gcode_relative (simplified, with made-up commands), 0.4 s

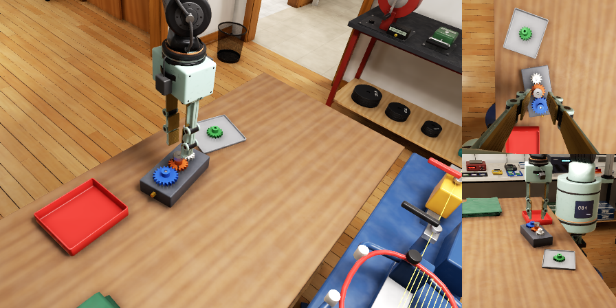R 546 -411 138, -1 0 -100, -12 -99 0, 46. Camera 73 -873 736, 61 39 -68, 64 -76 13

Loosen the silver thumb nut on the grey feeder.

G91 G1 X0.7 Y0.5 Z-3.3 A0.1 B0.0 C-4.0 S46.1
